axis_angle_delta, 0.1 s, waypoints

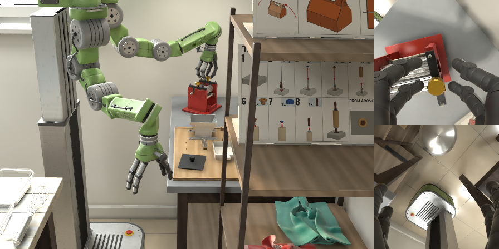R 315 -492 87, 0 0 -100, -76 -65 0, 126, tips 18 -74 147, 18 74 147, -18 74 147, -18 -74 147. L 543 463 170, -11 9 -99, 72 70 -1, 38, tips 18 27 147, 18 -27 146, -18 -26 146, -18 25 146. Base. Camera 429 -1801 869, 1 92 -40, 100 0 2

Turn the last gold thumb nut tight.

right position: 0.0 0.0 0.0; rotation: -0.87 0.47 -0.15 0.4; index: 0.0 0.0 0.0; middle: 0.0 0.0 0.0; ring: 0.0 0.0 0.0
left position: -0.6 -1.4 0.0; rotation: 0.00 0.00 1.00 53.5; gripper: 3.8; thumb: 0.0 0.0 0.0; index: 0.0 0.0 0.0; middle: 0.0 -0.1 0.0; ring: 0.0 0.2 0.0
base: 0.1 0.0 0.0
